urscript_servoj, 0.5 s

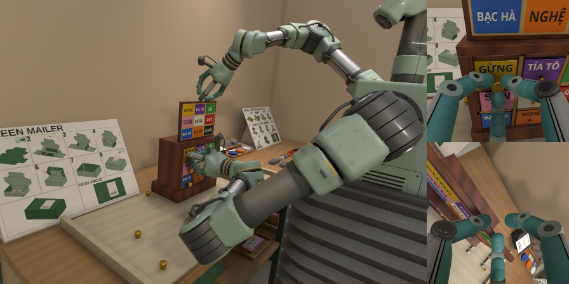R joints 131 12 -118 94 108 -73 163, 614 -27 387, 65 0 -76, 38 -87 32, 21, tips 0 -18 146, 17 9 146, -16 9 146. L joints 42 27 -74 120 -7 -92 -136, 570 60 178, 99 -11 -6, -6 -86 50, 11, tips 0 13 145, 12 -7 146, -12 -7 146. Torso joints 374. Base. Camera 15 739 456, 56 -80 -24, -80 -59 9
servoj([2.2830, 0.2086, -2.0578, 1.6336, 1.8931, -1.2747, 2.8421]) # right
rq_move(217) # right
set_thumb([0.000, -0.018, 0.146]) # right
set_index([0.017, 0.009, 0.146]) # right
set_middle([-0.016, 0.009, 0.146]) # right
servoj([0.7373, 0.4642, -1.2881, 2.0932, -0.1215, -1.6142, -2.3719]) # left
rq_move(235) # left
set_thumb([0.000, 0.013, 0.145]) # left
set_index([0.012, -0.007, 0.146]) # left
set_middle([-0.012, -0.007, 0.146]) # left
set_torso([0.374])
set_base([0.000, 0.000, 0.0000])

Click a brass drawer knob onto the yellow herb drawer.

servoj([2.2695, 0.2026, -2.0634, 1.6298, 1.8912, -1.2717, 2.8393]) # right
rq_move(198) # right
set_thumb([0.000, -0.029, 0.150]) # right
set_middle([-0.022, 0.009, 0.147]) # right
servoj([0.7416, 0.4640, -1.2876, 2.0843, -0.1204, -1.6063, -2.3707]) # left
rq_move(226) # left
set_thumb([0.000, 0.016, 0.146]) # left
set_index([0.015, -0.008, 0.146]) # left
set_middle([-0.015, -0.008, 0.146]) # left
set_base([0.000, 0.000, 0.0002])
